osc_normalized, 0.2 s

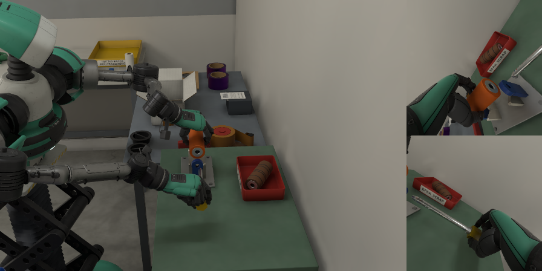R 594 -119 77, 30 18 -94, 92 20 34, 9, tips 15 35 122, 14 72 124, 6 45 62, -10 43 56, -22 41 51. L 537 148 125, -1 43 -90, -96 -24 -10, 43, tips 16 -15 125, 24 -73 126, 7 -74 126, -10 -43 55, -22 -42 51. Camera 790 -1064 819, -17 86 -48, 98 18 -1

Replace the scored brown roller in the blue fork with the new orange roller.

[0.000, 0.000, 0.000, 0.000, 0.000, 0.000, 1.00, 0.000, 0.000, 0.000, 0.000, 0.000, 0.000, 0.000, 0.000, 0.000, 0.000, 0.000, 0.000, 0.000, 0.000, 0.000, -0.001, 0.002, -0.062, 0.000, 0.000, 0.000, 0.40, 0.000, 0.000, 0.000, 0.000, 0.000, 0.000, 0.000, 0.000, 0.000, 0.000, 0.000, 0.000, 0.000, 0.000, 0.000]
